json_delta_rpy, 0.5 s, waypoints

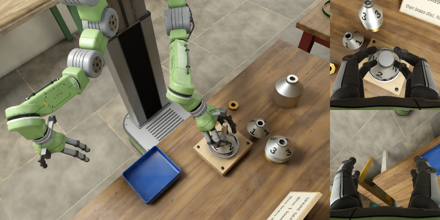R 299 -556 158, 0 0 -100, 59 81 0, 126, tips 18 -74 147, 18 74 147, -18 74 147, -18 -74 147. L 617 -92 100, 59 24 -77, 39 -92 0, 37, tips 19 27 147, 18 -27 147, -18 -27 147, -18 27 147. Base. Camera 889 -471 943, -50 29 -81, 66 74 -14

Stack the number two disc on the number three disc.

{"right": {"position": {"x": -0.1, "y": 0.0, "z": 0.0}, "index": {"index_x": 0.0, "index_y": -0.1, "index_z": 0.0}, "middle": {"middle_x": 0.0, "middle_y": -0.1, "middle_z": 0.0}, "ring": {"ring_x": 0.0, "ring_y": 0.1, "ring_z": 0.0}}, "left": {"position": {"x": 0.6, "y": 0.1, "z": -0.6}, "grip": 0.16, "thumb": {"thumb_x": 0.0, "thumb_y": -8.2, "thumb_z": -1.9}, "index": {"index_x": 0.0, "index_y": 10.4, "index_z": -1.9}, "middle": {"middle_x": 0.0, "middle_y": 11.0, "middle_z": -2.6}, "ring": {"ring_x": 0.0, "ring_y": -10.7, "ring_z": -2.4}}}
